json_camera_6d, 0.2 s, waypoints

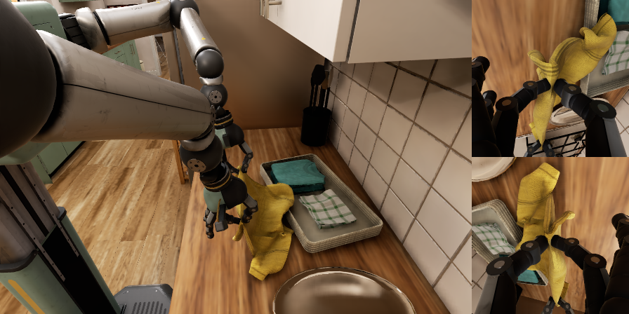R 11 148 603, 31 68 66, -95 26 18, 1, tips 0 -11 145, 23 78 145, 0 7 147, -23 89 140. L 11 38 770, 31 87 38, 95 -27 -14, 0, tips 0 12 145, 23 -77 145, 0 -6 147, -23 -77 145. Base. Camera 1524, -4 -83 -55
{"right": {"position": [0.011, 0.148, 0.603], "rotation": [0.048, 0.685, -0.727, -0.950, 0.257, 0.179], "gripper": 0.001, "thumb": [0.000, -0.011, 0.145], "index": [0.023, 0.078, 0.145], "middle": [0.000, 0.007, 0.147], "ring": [-0.023, 0.089, 0.140]}, "left": {"position": [0.011, 0.038, 0.770], "rotation": [0.022, -0.404, 0.915, 0.952, -0.272, -0.143], "gripper": 0.000, "thumb": [0.000, 0.012, 0.145], "index": [0.023, -0.077, 0.145], "middle": [0.000, -0.006, 0.147], "ring": [-0.023, -0.077, 0.145]}, "base": [0.000, 0.000, 0.000]}

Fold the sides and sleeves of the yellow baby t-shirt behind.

{"right": {"position": [-0.003, 0.161, 0.612], "rotation": [0.040, 0.684, -0.728, -0.963, 0.221, 0.155], "gripper": 0.000, "thumb": [0.000, 0.002, 0.139], "index": [0.023, 0.078, 0.145], "middle": [0.000, -0.013, 0.136], "ring": [-0.023, 0.089, 0.140]}, "left": {"position": [-0.002, 0.051, 0.778], "rotation": [0.024, -0.408, 0.913, 0.965, -0.231, -0.128], "gripper": 0.000, "thumb": [0.000, -0.002, 0.139], "index": [0.023, -0.077, 0.145], "middle": [0.000, 0.014, 0.136], "ring": [-0.023, -0.077, 0.145]}, "base": [0.000, 0.000, 0.000]}
